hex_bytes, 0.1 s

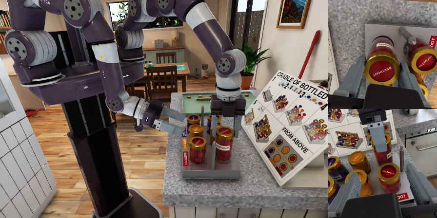R 36 301 511, 91 39 -14, -15 0 -99, 80. L 178 327 486, 1 100 -2, -98 1 19, 56. Base. Camera 480, -3 43 90, 100 6 0

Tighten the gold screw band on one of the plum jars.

80080080080080080025C7FF7F98628007EF585869800800800
